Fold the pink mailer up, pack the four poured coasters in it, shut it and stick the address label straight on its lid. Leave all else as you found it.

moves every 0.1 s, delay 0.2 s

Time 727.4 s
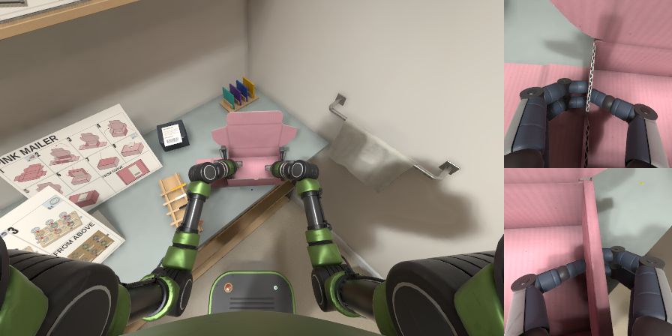C558 R534698379508576564599488503007t500489624i512514630m488512629e557657258 L477694378496574567600500506000t500508628i512493630m488492629e450657255 E500558

R501515499
Ri500493497m500494498
Rt500501500
Rm500493497
hold
Ri500493497
hold
R500512499i500492496 L502503502
R500509499 L503501502
R500506499m500493496 L504500502
R500503499m500492496 L506499502
L506499502
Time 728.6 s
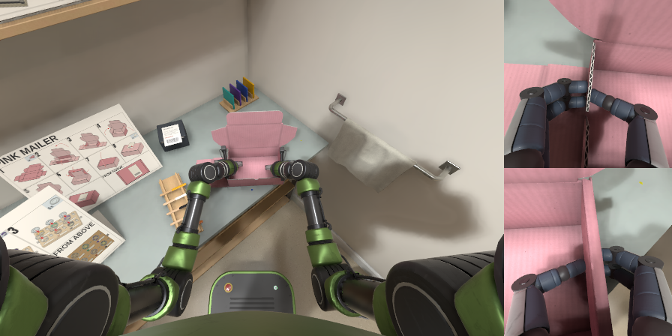C558 R534698378508576564599488503006t500489624i512513630m488512629e557657258 L477694378496574567600500506000t500508628i512493630m488493629e450657255 E500558

L506499501
R500503498i500491495
L503500500
Lt500493496m500507496
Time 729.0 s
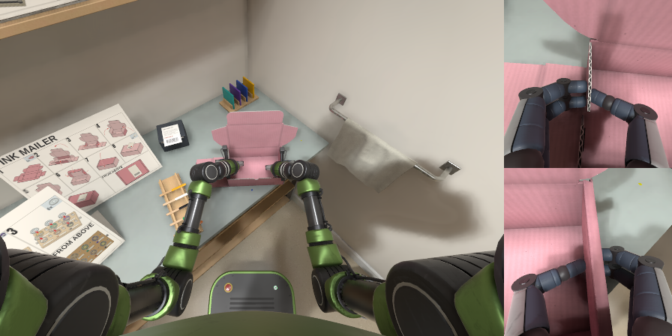C558 R535698378508576565599488503006t500489624i512513630m488512630e557657256 L479693378496574567600500506000t500508629i512492630m488493629e450657255 E500558

Rt500501499m500491495
hold
Ri500490494
Rt500497504i500493497m500494498 Lt500494497i500507496m500505497
Rt500504499i500491495m500492496 Lt500498499i500503499m500502499
Rt500511494i500486492m500487493 Lt500501500i500499500m500499500
Rt500515490i500484491m500485491 Lt500502500i500498500m500498500
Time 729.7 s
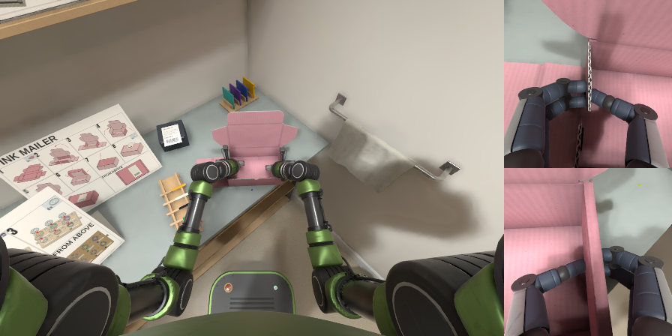C558 R535697378508575565599488503007t500488626i512513630m488512630e557657256 L479693378496574567600500506000t500508629i512491630m488493630e450657255 E500558

Ri500483490m500484490 Lt500504500i500497500m500496500
Rt500512492m500484491 Lt500504500i500496500m500495500
Lt500513500i500487500m500488501
Lt500516501i500483500m500484501
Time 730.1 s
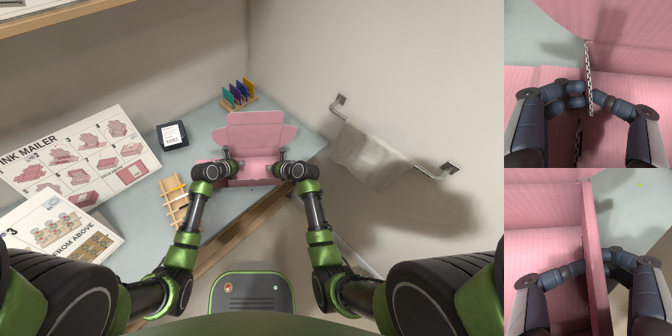C558 R534698378506575566599488504002t500491625i512511630m488510629e557657256 L479694378496574567600500506004t500511629i512489631m488490630e450657255 E500558

Rt500512493 Li500487500
hold
Lt500503500i500499500
hold
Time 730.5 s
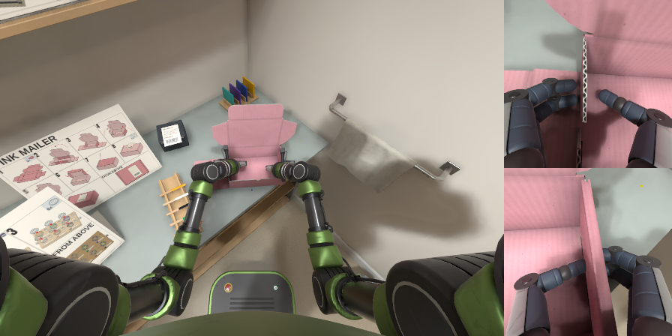C558 R534698378505575567599489505002t500491624i512511630m488510629e557657255 L479694378496574567600500506034t500526630i512474631m488476631e450657255 E500558

hold
hold
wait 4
L501499498
hold
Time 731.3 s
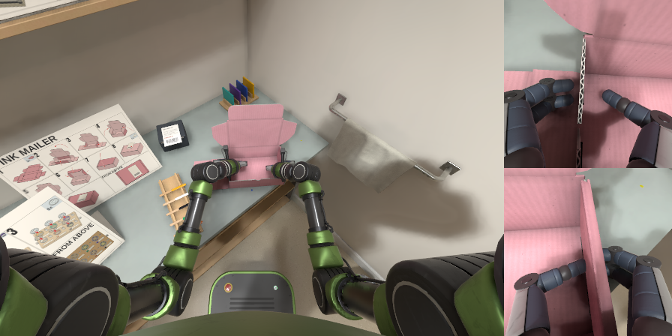C558 R534698378505574567599489505002t500491624i512511630m488510629e558657255 L479694378496574567600500506037t500528630i512474631m488474631e450657255 E500558

hold
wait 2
L501486496
L501472493
L500459490
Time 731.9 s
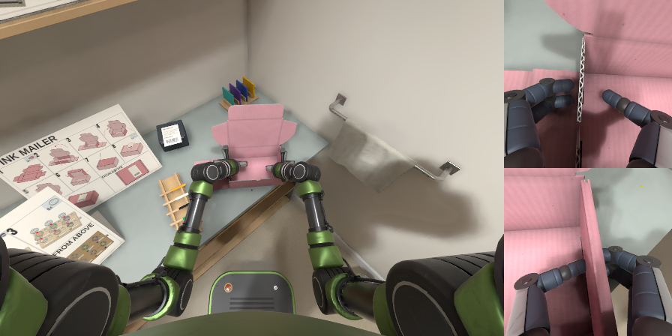C558 R534698378505574567599489505002t500491624i512511630m488510629e558657255 L479694378496574567600500506037t500528630i512474631m488474631e450657254 E500558

Rt500511494i500483490m500484491 L497456489498500499500
L484461494491499497500
R500503499 L469469499482499494500
R500503502 L456480505475498492500
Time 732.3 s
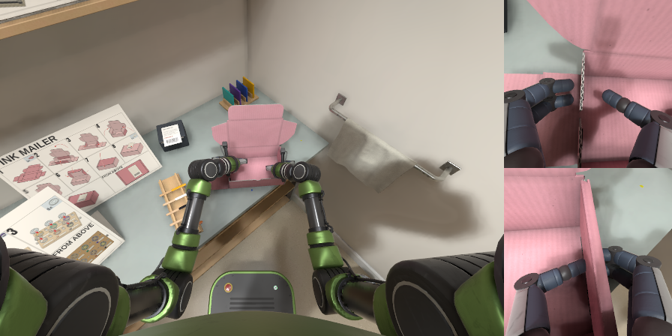C558 R534698378505574567599489505002t500491624i512511630m488510629e557657255 L479682375496575566600500506037t500528630i512474631m488474631e449657254 E500558

R499502506500499500500 L448489508471498491500
R499501512500500499500 L441500508471498492500
R499501517500500498500 L437510506474498493500
R499501521500500498500 L437522501482499495500
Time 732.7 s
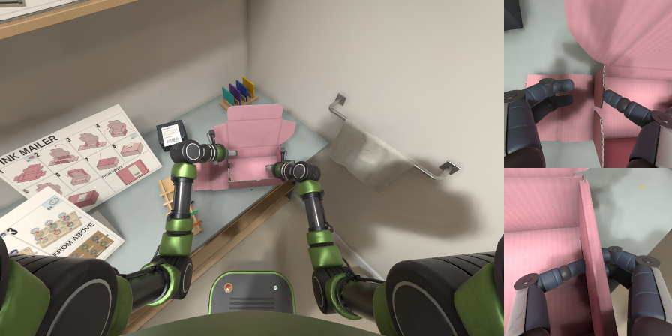C558 R534698379505574567599489505002t500491625i512511630m488510630e557657257 L466676376502589545599493509037t500528630i512474631m488474631e447654269 E500558

R500502522499500497500 L442530497
R500502520 L459526495
R500503517499500498500 L477516497
R500503512
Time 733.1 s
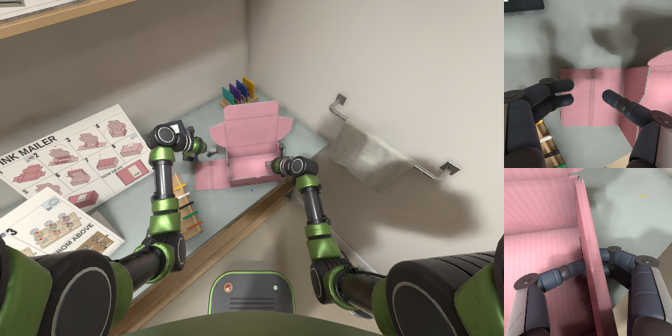C558 R534698384507575566599486505002t500491625i512510630m488510630e557655263 L447683376507596528599489511037t500528630i512474631m488474631e442652276 E500558

hold
hold
hold
Rt500511495i500484489m500484489
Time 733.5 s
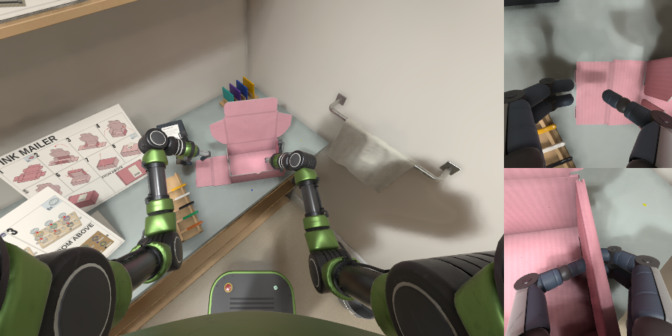C558 R534698388508575566599485505002t500491624i512510630m488510630e556655267 L444686375507596527599489511037t500528630i512474631m488474631e441652276 E500558

hold
L501501498
L501511491500498500500
L502523483500496500500
L503530480500495500500
L503532481500495500500
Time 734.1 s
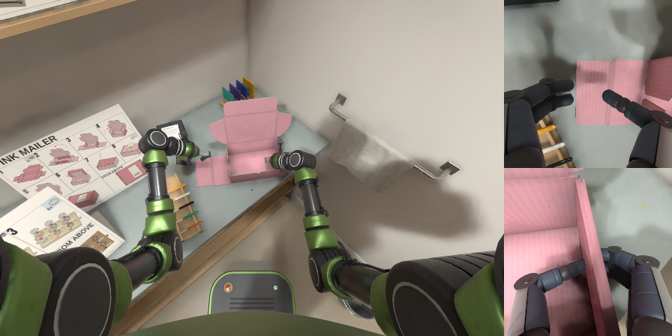C558 R534698388508575566599485505002t500491625i512510630m488510630e556655267 L444688374507596527599490512037t500528630i512474631m488474631e442653273 E500558

L503528487
L503524493
L504516497500499500500
L505508500
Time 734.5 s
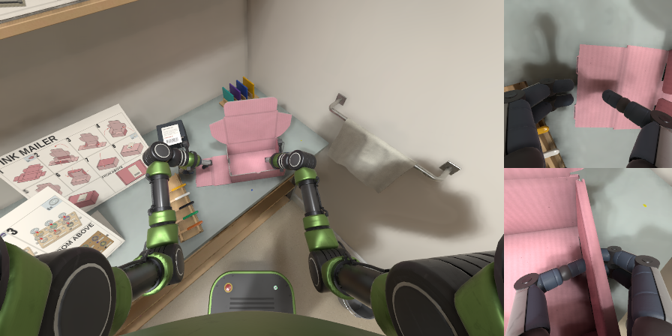C558 R534698389508575566599485505002t500491625i512510630m488510630e556655267 L444697369506596527598490517037t500528630i512474631m488474631e443655267 E500558

L506503500
L506502500
L506502500
hold
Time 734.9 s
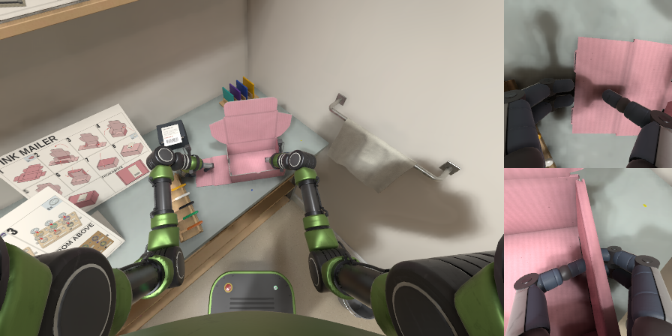C558 R534698389508575566599485505002t500491625i512510630m488510630e556655267 L446700369505596528598490517037t500528630i512474631m488474630e443655267 E500558

Lm500500502
hold
hold
L503501500m500502502
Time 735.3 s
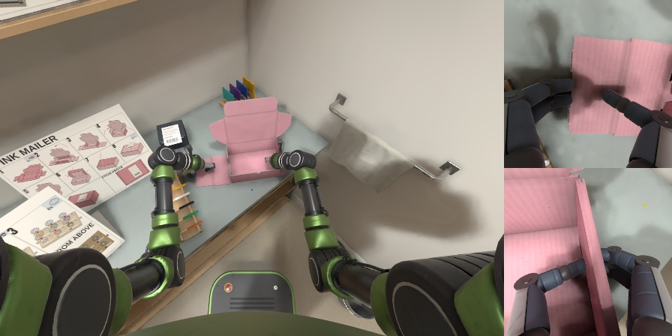C558 R534698389508575566599485505002t500491625i512510630m488510630e556655267 L447700370505596527598490518038t500528630i512474631m488472630e444655267 E500558

L503500500
L503498500
L502496500m500503502
Rt500510496i500484488m500483488 L502493500m500504501
L502490500m500505500
L503486500
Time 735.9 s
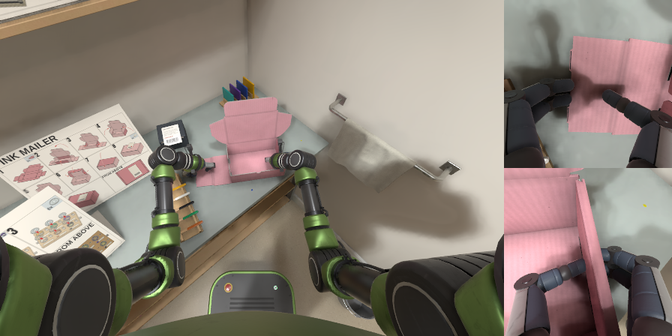C558 R534698389508575566599485505002t500491625i512510630m488510630e556655267 L447699370505596527598490518038t500528630i512474631m488471633e444655267 E500558

L505482500m500506498
L509478500m500507498
L513475501m500508497
L518475502
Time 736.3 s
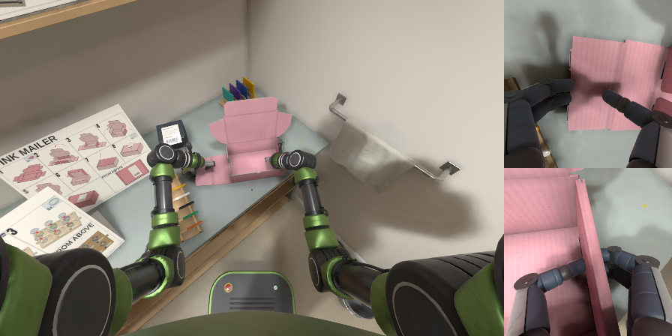C558 R534698389508575566599485505002t500491625i512510630m488510630e556655267 L448695369505596527598490517039t500528630i512474631m488470633e444654267 E500558

L520477503m500510496
L518483503m500512495
Lm500502499
Lm500497501
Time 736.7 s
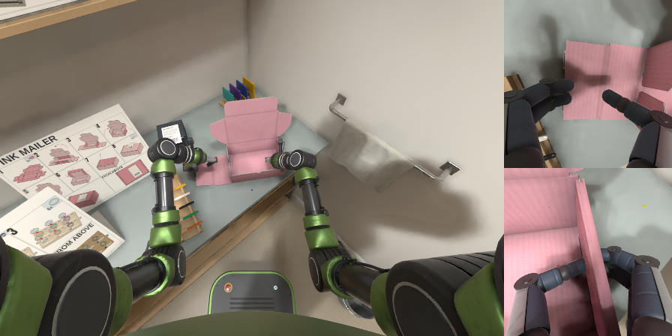C558 R534698389508575566599485505002t500491625i512510630m488510630e556655267 L452688370505596527598490517036t500528630i512474631m488476630e445654269 E500558

Lm500495502
hold
Lm500498500
L498500499500500499500
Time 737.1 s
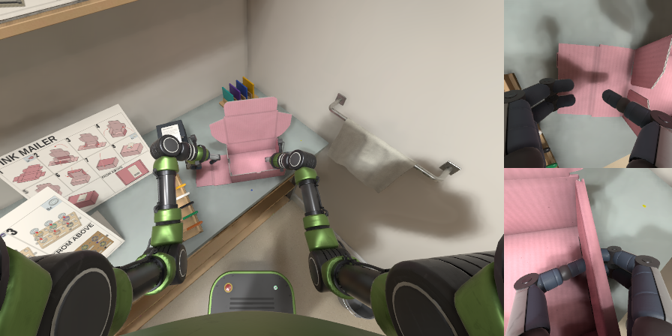C558 R534698389508575566599485505002t500491625i512510630m488510630e556655267 L454686371505596527598490518036t500528630i512474631m488475631e445654269 E500558

L487503497501500494500
L476508496502500488500
L471517495503500483500
L473525495503500481500
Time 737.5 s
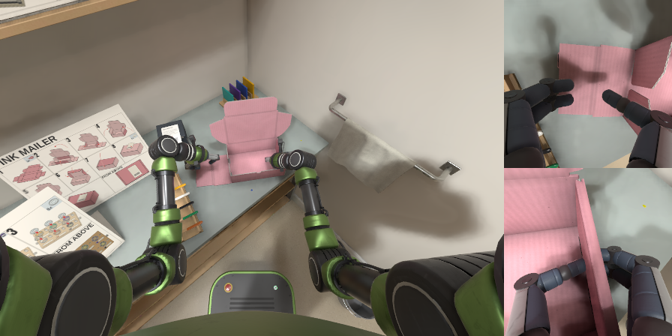C558 R534698389508575566599485505002t500491625i512510630m488510630e556655267 L451687370510595528597485517037t500528630i512474631m488474630e443654268 E500558

L482529496503500486500
L492529498
L502521500
L509512501
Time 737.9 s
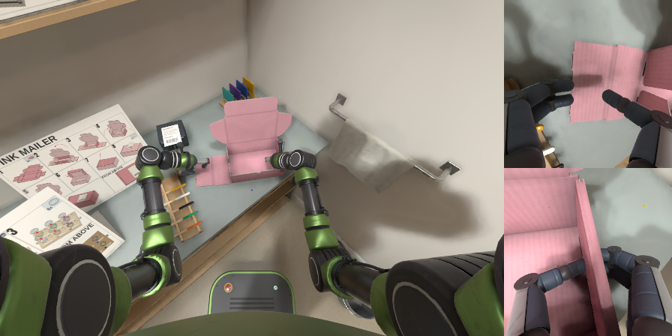C558 R534698389508575566599485505002t500491625i512510630m488510630e556655267 L445695369526592531593468516037t500528630i512474631m488474630e441654267 E500558

L516503502
L520497503
L522489503499500502500
L522480503499500504500m500508500
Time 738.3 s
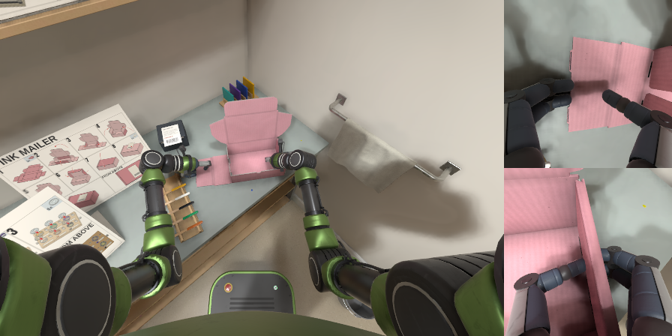C558 R534698389508575566599485505002t500491625i512510630m488510630e556655267 L448697370526591531593468517040t500528630i512474631m488467631e442654267 E500558

L523468503498500508500m500514498
Rt500509497m500482487 L526458504498500512500m500520496
L532454505498499514500m500526494
L534454505498499515500m500508498
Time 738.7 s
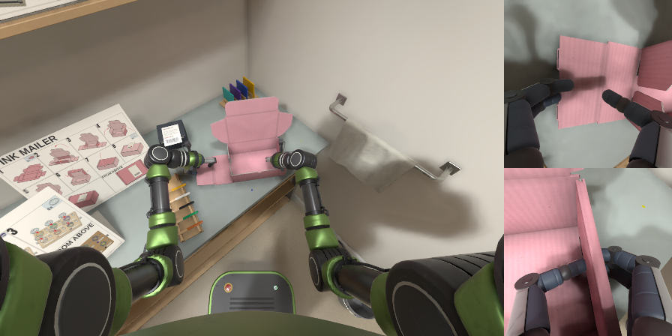C558 R534698389508575566599485505002t500491625i512511630m488510630e556655267 L455688371517594529596478517037t500528630i512474631m488473631e443654268 E500558

L540456506498499511500m500499501
L546459507m500495502
L553465509m500496501
L558473509
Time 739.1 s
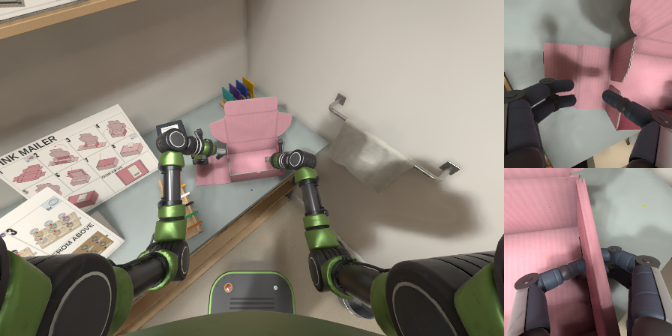C558 R534698389508575566599485505002t500491625i512511630m488510630e556655267 L467675373505596527598489518036t500528630i512474631m488475631e447653273 E500558

L559482509
L555490508
L539496506
L522499503
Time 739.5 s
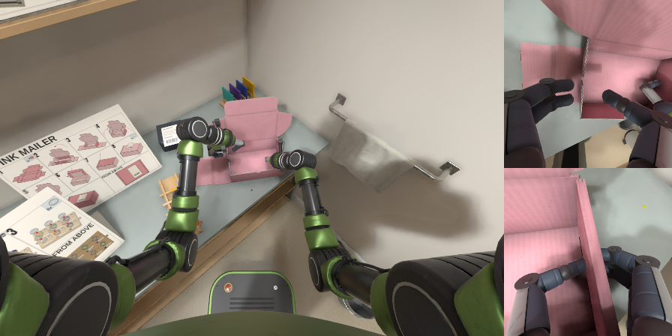C558 R534698389508575566599485505002t500491625i512511630m488510630e556655267 L483669376505596527598490518037t500528630i512474631m488474631e452651279 E500558

hold
hold
hold
hold
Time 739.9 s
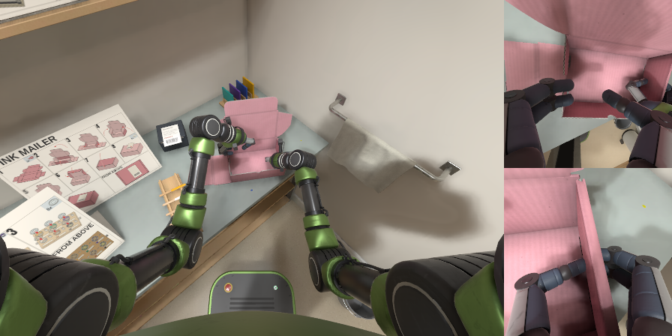C558 R534698389508575566599485505002t500491625i512511630m488510630e556655267 L488669377505596527598490518037t500528630i512474631m488474631e454650280 E500558

L480498497
L460497494500501500500
L443497491
L437499490
L436507490
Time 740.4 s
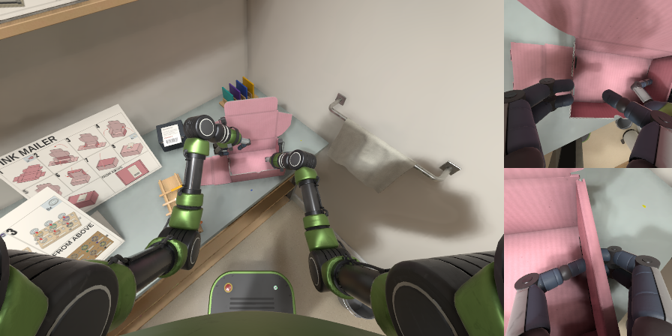C558 R534698389508575566599485505002t500491625i512511630m488510630e556655267 L477669375506596527598489517037t500528630i512474631m488474631e451651278 E500558

R499503498500500501500 L436517490
R500503498499500502500 L439528490
L442536490
R500503498499500502500 L449543490
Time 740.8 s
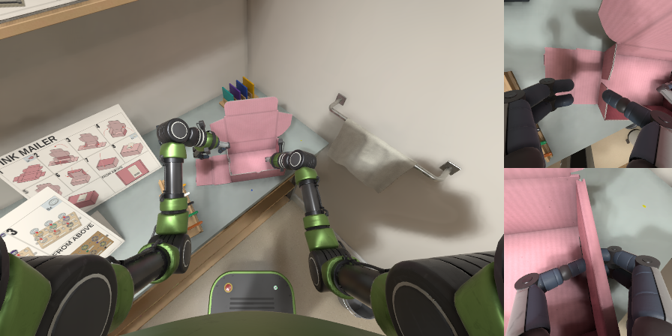C558 R534698389508575566599486505002t500491625i512511630m488510630e556655267 L460673373506596527598489517037t500528630i512474631m488474631e445652275 E500558

L458546492
L472548494
R500503498500500501500 L485546496
L494533498
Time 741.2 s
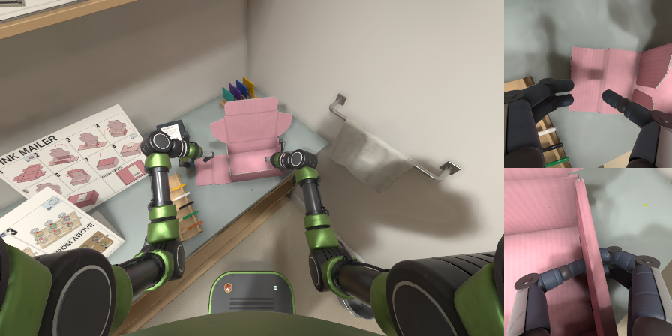C558 R534698389506575566599487505002t500491625i512510630m488510630e556655267 L446687370506596527598489517037t500528630i512474631m488474631e443654270 E500558

L498519498
hold
hold
hold
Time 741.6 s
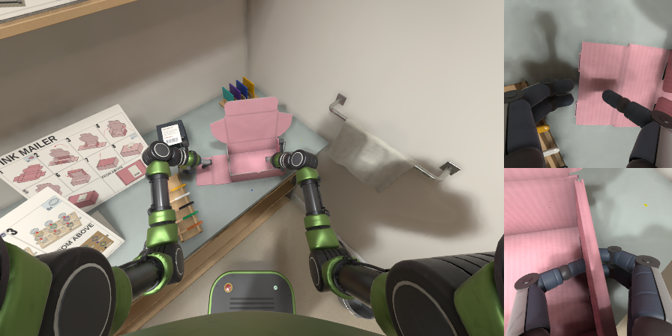C558 R534698389506575566599488505002t500491626i512510630m488510630e556655267 L444695370506596527598489517037t500528630i512474631m488474631e443654268 E500558

hold
R500503498499500502500
R500503498499500504500
R500503498499500505500
R501503498499500505500
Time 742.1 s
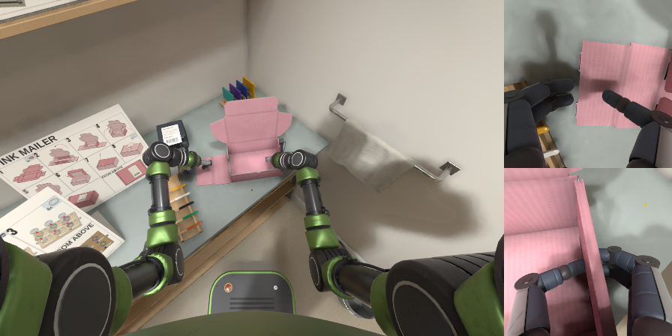C558 R534698389505575566599489505002t500491626i512510630m488510630e557655267 L444695370506596527598490517037t500528630i512474631m488474631e443654268 E500558

hold
hold
hold
R500503498499500501500
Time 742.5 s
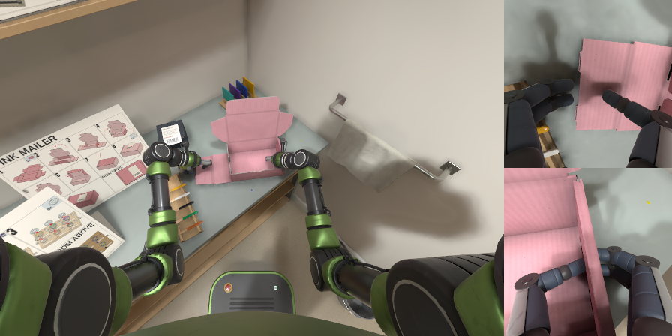C558 R534698389502576565600493505002t500491626i512510630m488510630e557655267 L444695370506596527598490517037t500528630i512474631m488474631e443654268 E500558

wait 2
L502506500
L503511500
L505513500
L507509500
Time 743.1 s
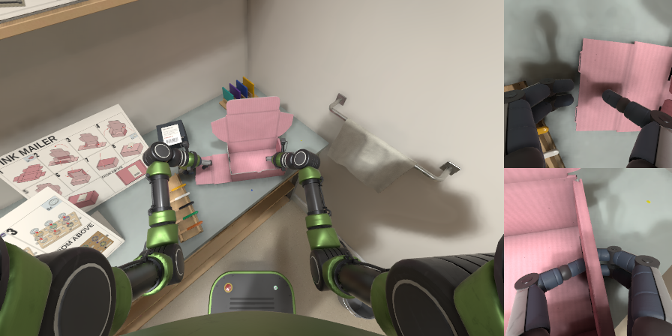C558 R534698389502576565600493505002t500491626i512510630m488510630e557655267 L444697370506596527598490517037t500528630i512474631m488474631e443654268 E500558

L507504501
L507501501
R500503498500500499500 L505497501
R500503498500500498500 L505495500
